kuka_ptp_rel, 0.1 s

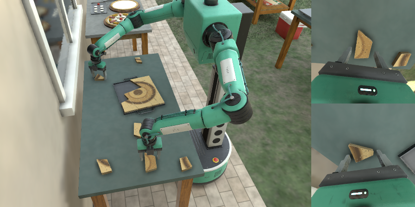R joints 68 28 -87 61 -104 74 153, 716 -237 26, 0 0 -100, -88 48 0, 83. L joints 67 78 -95 98 80 -63 -72, 482 528 52, 0 0 -100, -100 8 0, 71. Torso joints 773. Base. Camera 577 1218 1039, -13 -73 -67, -98 19 -1

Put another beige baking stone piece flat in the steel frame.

L: PTP_REL {A1 -0.08, A2 0.01, A3 -0.03, A4 -0.09, A5 0.01, A6 0.13, A7 -0.09}
